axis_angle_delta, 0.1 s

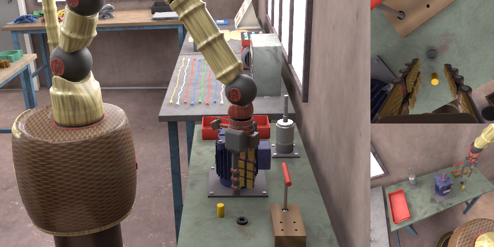R 472 -366 125, 0 0 -100, -71 -70 0, 44. Base. Camera 153 -1464 796, 14 91 -39, 98 -18 -5

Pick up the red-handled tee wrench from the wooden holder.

position: 0.0 0.0 3.0; rotation: 0.00 0.00 -1.00 9.0
base: 0.0 0.0 0.0
